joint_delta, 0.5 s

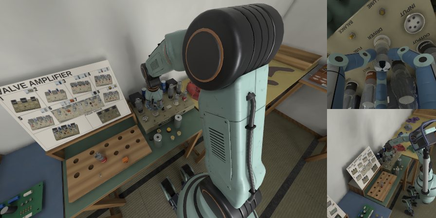R joints 2 13 105 -1 50 -27, 445 -16 123, 2 -2 -100, 90 43 1, 23, tips 0 -17 145, 16 10 145, -19 11 146. Torso joints 184. Base. Camera 43 170 629, 55 -34 -77, -52 -85 0

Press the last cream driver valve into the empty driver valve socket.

R500498498500505499504t500496500i503502501m497502500 B500500500
